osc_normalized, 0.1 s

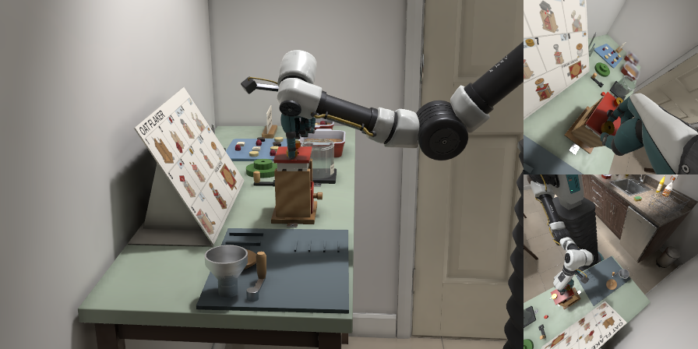R 495 -465 171, 0 0 -100, -16 -99 0, 10, tips 16 30 124, 15 65 126, 6 45 62, -10 43 56, -22 41 51. Base. Camera 728 986 609, -10 -94 -32, -99 12 -4

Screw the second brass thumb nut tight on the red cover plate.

[-0.005, -0.002, 0.001, 0.002, 0.001, 0.311, 0.71, 0.000, 0.000, 0.000, 0.000, 0.000, 0.000, 0.000, 0.000, 0.000, 0.000, 0.000, 0.000, 0.000, 0.000, 0.000, 0.000, 0.000, 0.000]
